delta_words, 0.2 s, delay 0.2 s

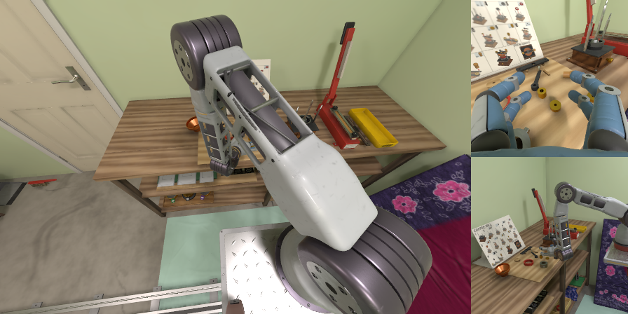R 75 574 539, 49 26 83, 86 2 -51, 71, tips 19 -47 147, 18 41 147, -18 41 147, -18 -41 147. Base. Head -6 54. Camera 672, 0 81 58, 100 0 0

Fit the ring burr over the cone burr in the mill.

R left 80 down 18 near 22 tipnear 4 cw 10 tipleft 1 close 16t500506500i500494499m500494499r500505499 B500500500 E500500
